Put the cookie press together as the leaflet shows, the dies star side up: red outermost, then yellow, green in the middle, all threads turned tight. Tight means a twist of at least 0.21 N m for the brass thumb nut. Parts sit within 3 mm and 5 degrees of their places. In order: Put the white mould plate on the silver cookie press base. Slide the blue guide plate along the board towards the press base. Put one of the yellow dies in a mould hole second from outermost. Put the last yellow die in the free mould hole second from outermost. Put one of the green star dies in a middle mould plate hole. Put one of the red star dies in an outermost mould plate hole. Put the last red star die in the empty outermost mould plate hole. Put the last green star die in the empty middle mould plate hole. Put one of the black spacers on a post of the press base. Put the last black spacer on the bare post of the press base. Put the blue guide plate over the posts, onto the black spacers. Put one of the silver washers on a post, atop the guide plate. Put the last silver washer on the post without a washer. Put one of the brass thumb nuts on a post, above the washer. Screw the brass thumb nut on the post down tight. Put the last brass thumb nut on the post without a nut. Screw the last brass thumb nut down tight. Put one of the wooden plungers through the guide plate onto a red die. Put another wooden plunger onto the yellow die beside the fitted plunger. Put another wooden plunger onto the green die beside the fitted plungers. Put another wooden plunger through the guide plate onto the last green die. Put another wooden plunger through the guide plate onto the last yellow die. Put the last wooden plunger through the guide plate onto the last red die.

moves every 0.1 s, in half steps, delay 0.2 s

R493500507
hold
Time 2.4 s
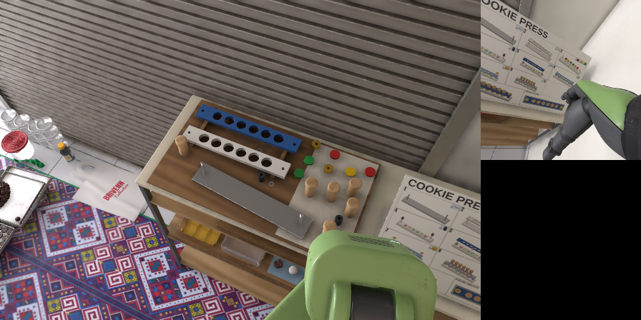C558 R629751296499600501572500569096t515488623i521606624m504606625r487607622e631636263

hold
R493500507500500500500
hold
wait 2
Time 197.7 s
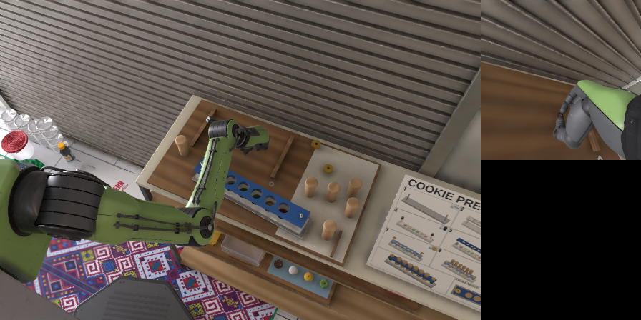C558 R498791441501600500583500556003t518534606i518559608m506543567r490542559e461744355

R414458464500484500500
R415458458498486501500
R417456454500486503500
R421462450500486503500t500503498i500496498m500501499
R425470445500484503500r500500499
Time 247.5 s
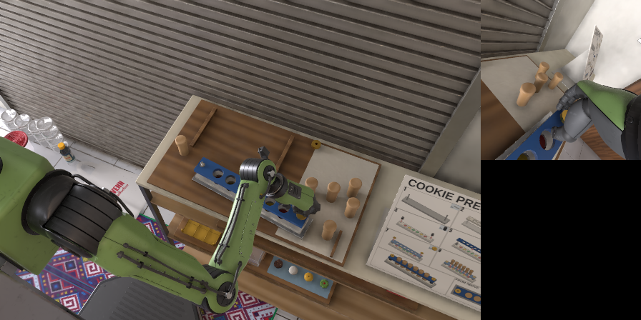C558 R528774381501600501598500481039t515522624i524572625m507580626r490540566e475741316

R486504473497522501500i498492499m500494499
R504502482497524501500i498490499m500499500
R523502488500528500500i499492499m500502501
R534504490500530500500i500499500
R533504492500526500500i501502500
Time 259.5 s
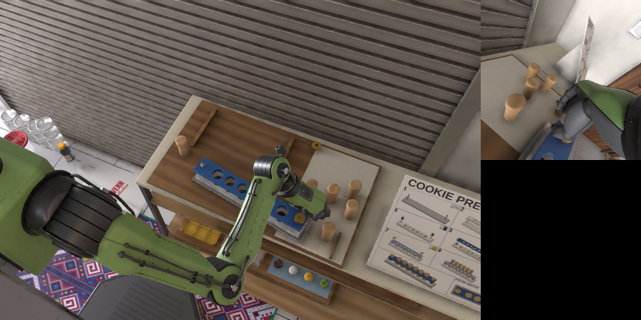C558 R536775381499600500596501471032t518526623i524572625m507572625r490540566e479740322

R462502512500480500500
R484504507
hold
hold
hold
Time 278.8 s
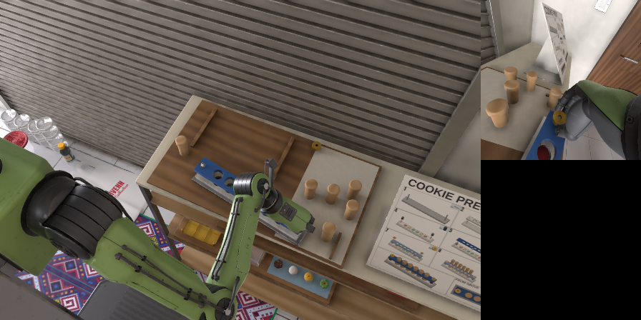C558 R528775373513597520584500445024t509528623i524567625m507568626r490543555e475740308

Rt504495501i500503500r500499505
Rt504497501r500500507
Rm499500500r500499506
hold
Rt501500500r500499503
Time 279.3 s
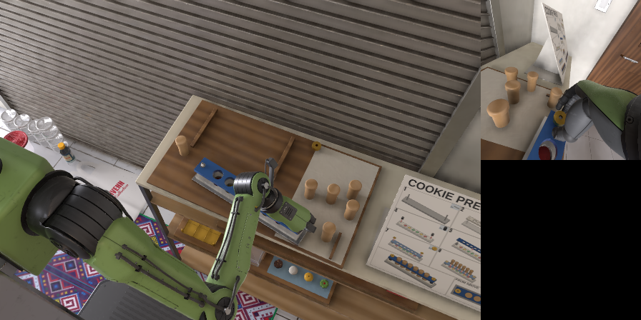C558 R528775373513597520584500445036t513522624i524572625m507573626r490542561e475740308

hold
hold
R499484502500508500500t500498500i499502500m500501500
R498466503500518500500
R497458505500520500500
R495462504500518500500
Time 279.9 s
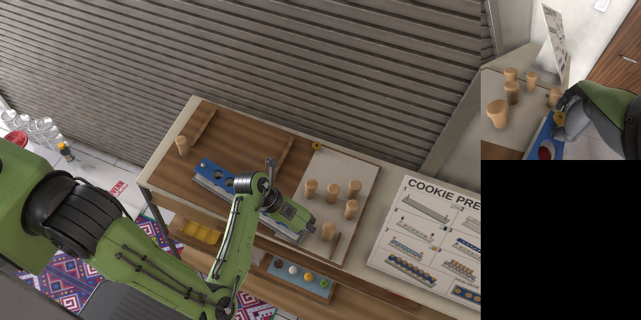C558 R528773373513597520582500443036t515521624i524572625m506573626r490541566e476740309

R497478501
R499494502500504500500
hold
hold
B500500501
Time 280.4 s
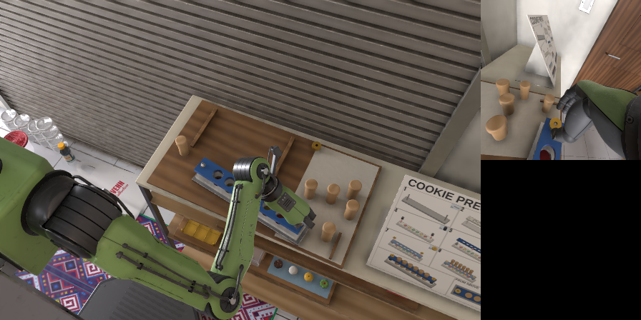C558 R527765374516597519575501433039t514520624i523574625m506573626r490541566e478739313

B500500510
B500500525
B500500542
B500500555
R498502506500498500500 B500500562
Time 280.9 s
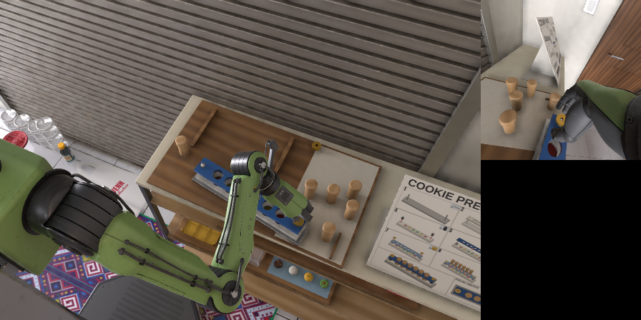C558 R525765381514597520578501437039t514520624i523574625m506574626r490541566e479739317

B500500564
B500500559
B500500549
B500500534
R499502499 B500500517
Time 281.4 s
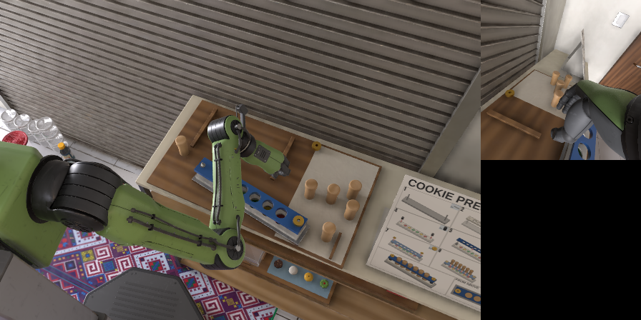C558 R510765413509597522590501457039t514520624i523574625m506574626r490541566e479739339

R500502497
R500504497500502500500
R500504500
hold
hold
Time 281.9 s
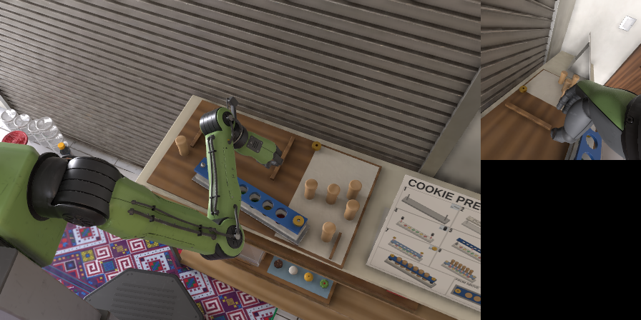C558 R507765418509597523592501461039t514520624i523574625m506574626r490541566e479739346

hold
R518512519500496500500
R539522540498492501500
R556530554498490501500
R567532558500488500500
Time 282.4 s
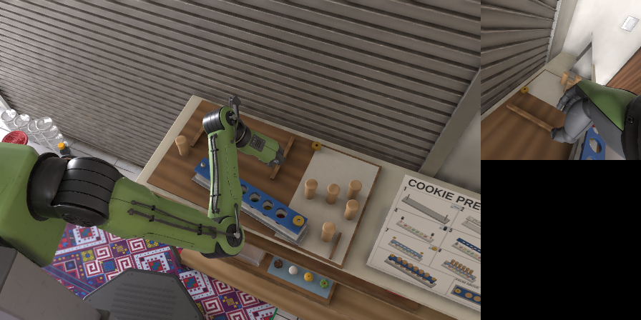C558 R510767421508597522593501462039t514520624i523574625m506574626r490541566e479739346

R573534556500484500500
R574534553500484500500
R575536549499484498500
R578538546499482498500
R577540542499480498500
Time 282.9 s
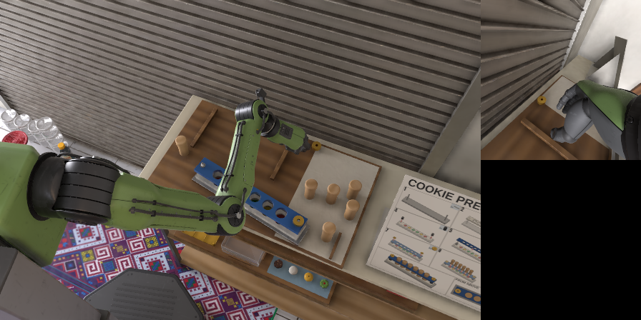C558 R529775436504598522597502474039t514520624i523574625m506573626r490541566e480736359

R571538534500480497500
R558532525500482497500
R540524516500486497500
R519514507
R506506500
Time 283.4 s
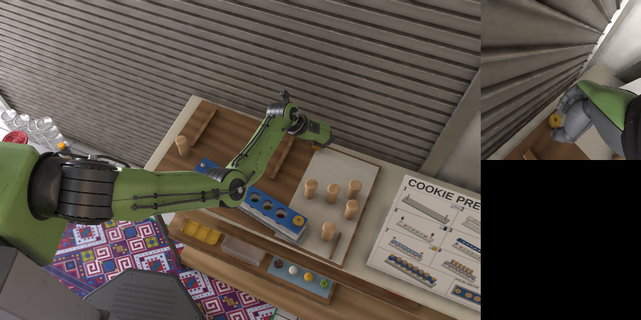C558 R547785445501598521600501492039t514520624i523574625m506574626r490541566e481729374

hold
hold
hold
hold
hold
hold
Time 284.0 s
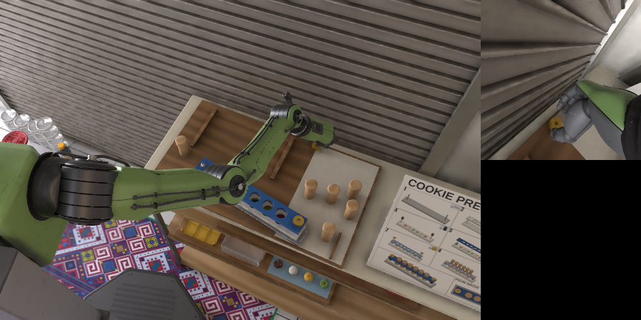C558 R548786445501598521600500493039t514520624i523574625m506574626r490541566e481728375

R503502503
hold
hold
hold
R499514498500498500500
R500524497499496498500
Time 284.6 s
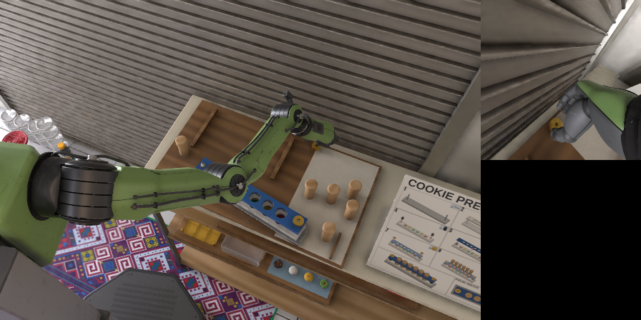C558 R549785445501598521600500493039t514520624i523574625m506574626r490541566e481728376

R500528500500494500500
R498528501500494500500
R498526501500494500500
R500522500500494500500
R500512503
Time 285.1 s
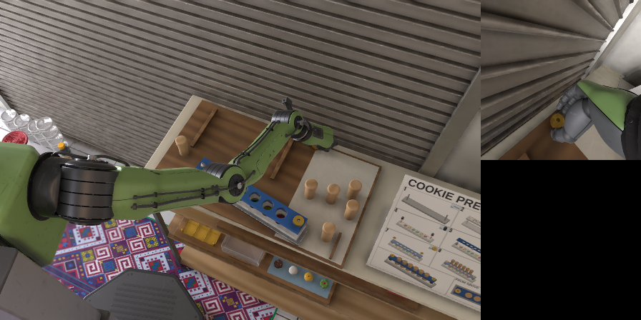C558 R549791445500598521600500498039t514520624i523574625m506574626r490541566e480728376

hold
R500506503
Rm500501500
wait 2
Rt501505500i500495500m500496500
hold
Ri500495500m500495500
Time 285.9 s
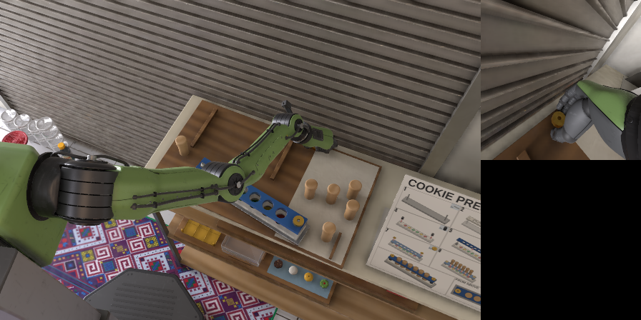C558 R549793445500598521600500500039t514520624i523574625m506573625r490541566e480728377

Rt500504500i500495500m500495500
Ri500495500m500495500
Rt500504500i500495500m500495500
Rt500499500i500499500m500495500
Rm500495500
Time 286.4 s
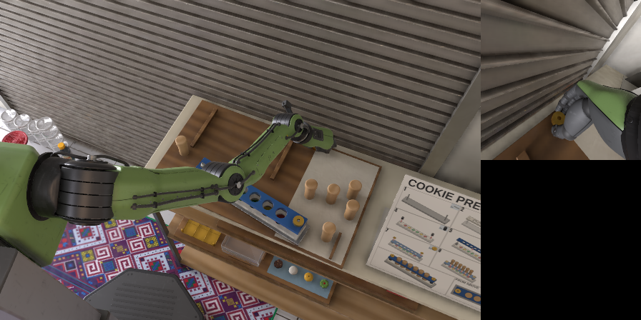C558 R549793445500598521600500500026t515526624i523566626m506568625r490541566e480728377

Rm500495500
Rm500494500
hold
Rt500504499i500498499m500498499
Rt500509499i500496499m500497498r500500499
Rt501513497i500494498m499495497r500500497
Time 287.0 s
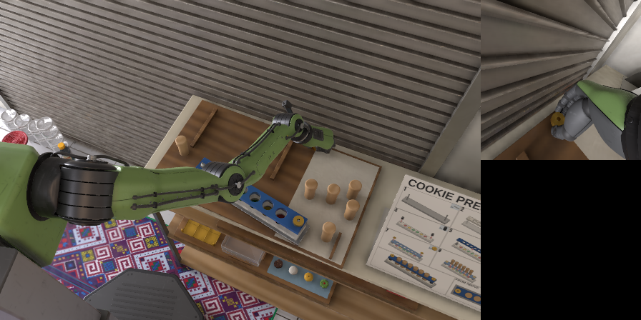C558 R549793445500598521600500500025t515524624i523565626m507563626r490541566e480728377

R491494505500502500500
R481474508i499494498m500494498r500500497
R461460509499500498500t501507499i499495499m500496499r500500497
R434460511499494498500
R414466510497490500500t501508498i499494499r500500497
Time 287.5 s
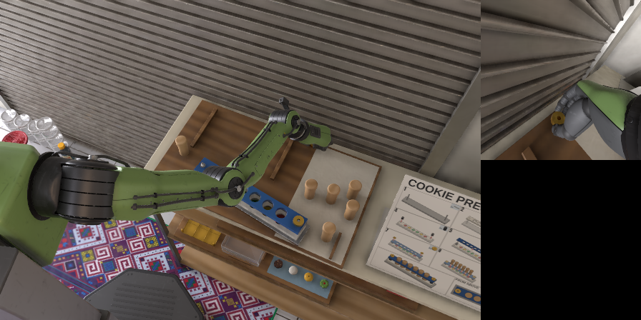C558 R546789445501598520600499499022t515527624i524564625m506563625r490541562e480730375

R410470508497486500500t501510498
R411472509497484500500t501512497i499494498m500495498r500501497
R411470509497484503500
R412466514498484504500r500501498
R415462520498482504500r500501498
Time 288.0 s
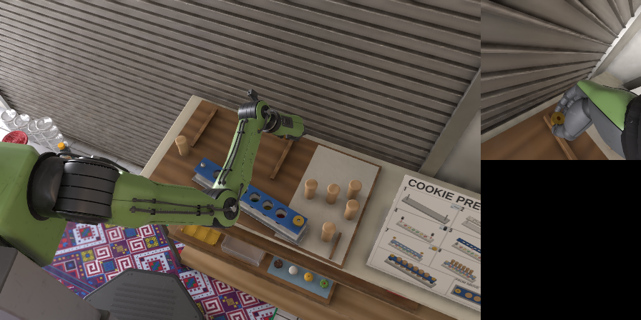C558 R523779447500598518599498510022t515526624i524564625m506562625r490541558e476737364

R422458532498480504500
R433456548498480504500
R451456557500480503500
R467462557501482502500
R481476542501488502500
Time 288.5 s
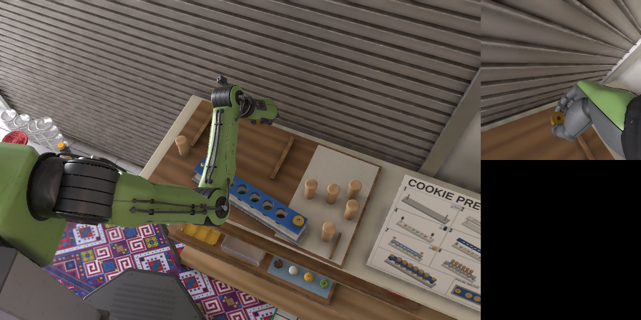C558 R503767454494598516596502528022t515527624i524564625m506562625r490542556e470741367

R491490521
Rt501509498i499494499m500497499r500501500
Rt501508498i499495499
hold
Rm500497499
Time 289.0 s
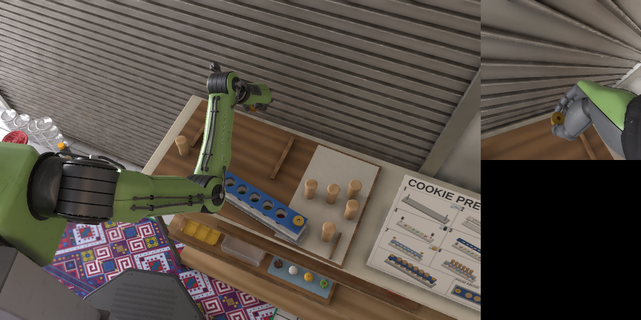C558 R500762461492598516594502535022t515526624i524564625m506563625r490543555e468739375

hold
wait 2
B496500498
B483500493
B468500486
B459501482
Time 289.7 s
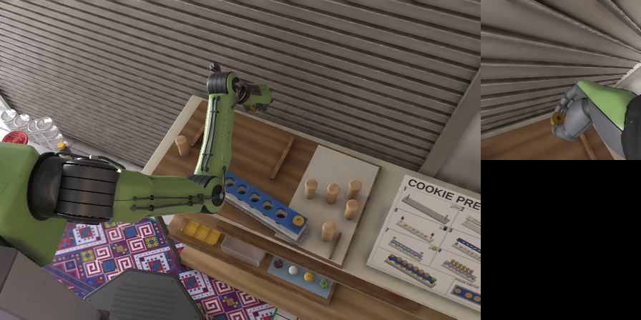C558 R500762461492598516594502534022t515526624i524564625m506563625r490543556e468739374

B459501481
R497500497 B467501486
B482500493
hold
hold
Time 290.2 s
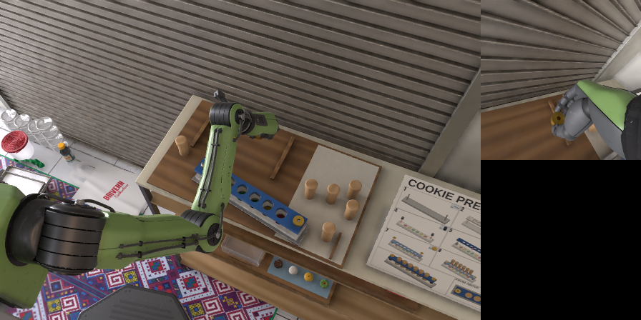C558 R504761433493598518596502529022t515526624i524564625m506563625r490543556e467739350

hold
hold
R499498496500500500500
hold
hold
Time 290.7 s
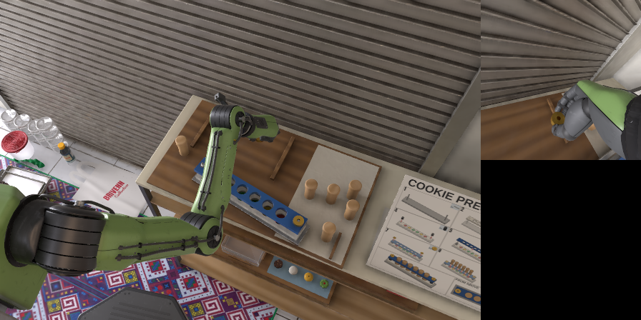C558 R504762433493598517596502529022t515526624i524564625m506563625r490543556e466739349

hold
hold
R475492497500494500500
R446490493500486500500
R422506488500476500500
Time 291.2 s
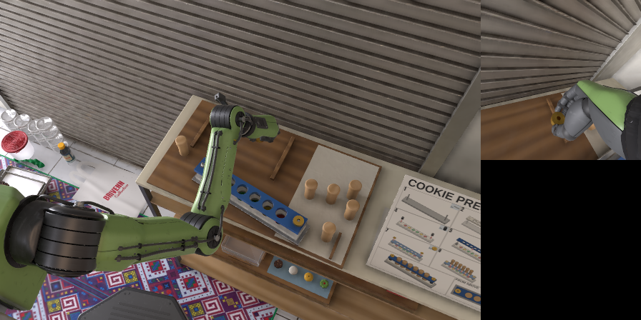C558 R504762433493598517596502528022t515526624i524564625m506563625r490543556e466739349

R404526484501470499500
R399532475501468499500i499494498
R397528471503468500500t502510498i499493498
R399524467503468500500t502511498
R406522465504472502500i499493498m500496499
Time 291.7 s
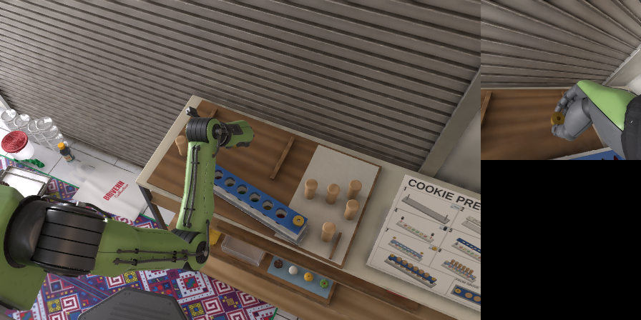C558 R483764428490598516587501549022t515526624i524564625m506563625r490543556e457748341

R428522472504478502500
R451522481503484500500t501511497
R473516490501492501500
Rt501510498m500497499
Rt501508498i499494498m500498499
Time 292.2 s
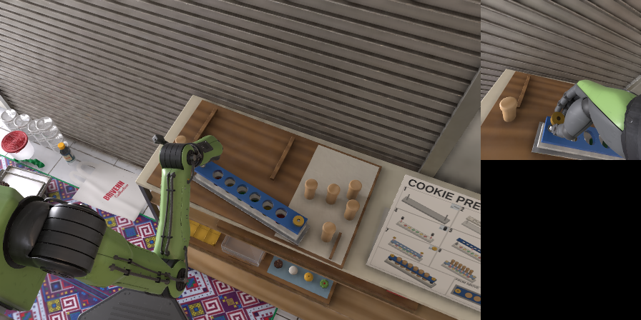C558 R462770420487598516573499568022t515526624i524564625m506562626r490543556e445755327

hold
hold
R499502501
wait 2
R500504500
R499506499
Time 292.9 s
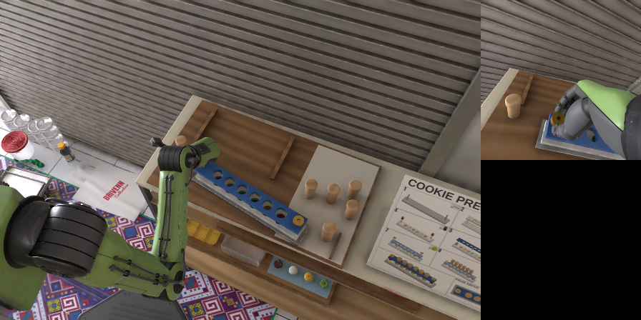C558 R461771420486598516572499569022t515526624i524563625m506563625r490543556e444755327

R499510499
R500512500
R499514501499498499500
R499512501499496499500
R497508500
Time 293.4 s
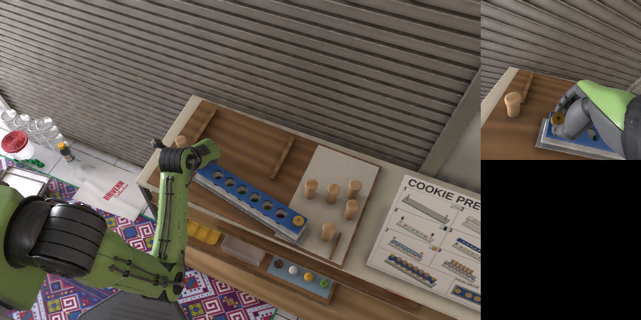C558 R461772420486598516572499569022t515526624i524563625m506563625r490543556e444755326

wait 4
Rt501504499i499497499m500499499
R499504501t500499500i500499500m500499500
Rt500498500i500501500m500501500
Rt500497500i500503500m500503500
Rt500497500i500504500m500505500
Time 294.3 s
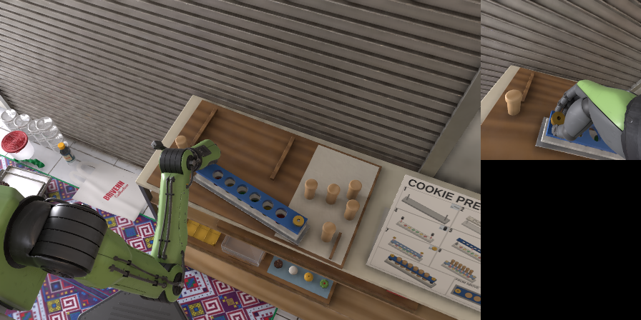C558 R461774420486598515571499570024t515525624i524564625m506563625r490543556e443755326

Rt500496500i500506500m500509500r500499502
Rt500498500i500505500m500507500r500499505
Rm500504500r500499505
Rr500499505
Rr500499505
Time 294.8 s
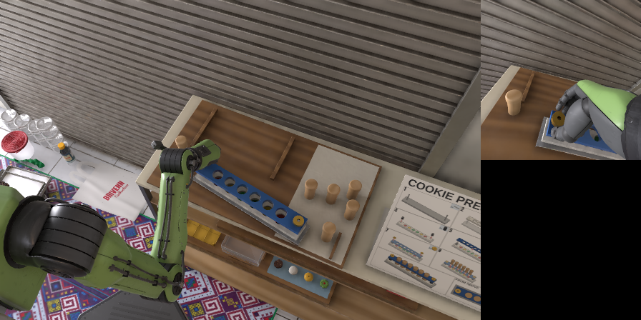C558 R461774420486598515571499570036t514521624i524571625m506572625r490542559e443755326

Rr500499504
Rr500499503
hold
hold
R497502500496494496500
R496502501490484490500
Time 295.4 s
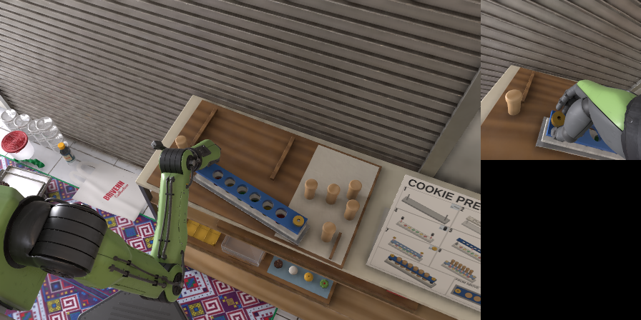C558 R461774420486598515571499570036t514521624i524572625m506573625r490541566e443755326

R497504503488478487500
R496504504489476486500
R494504503489476486500
R494504503490476487500
R484502507493476490500
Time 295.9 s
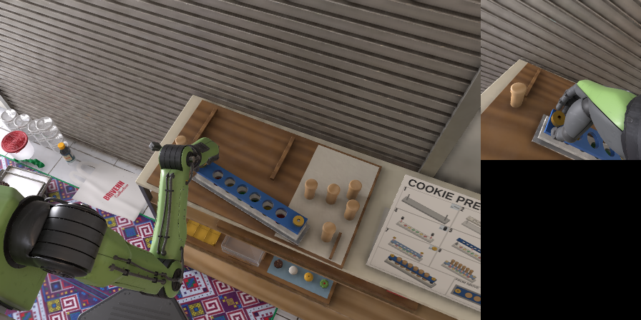C558 R461774420493600506560499580036t514521624i524572625m506573625r490540566e443755329

R467502518496476496500
R460502513499482499500
R470502492500490500500
R493502476500502500500
R525504471500514500500
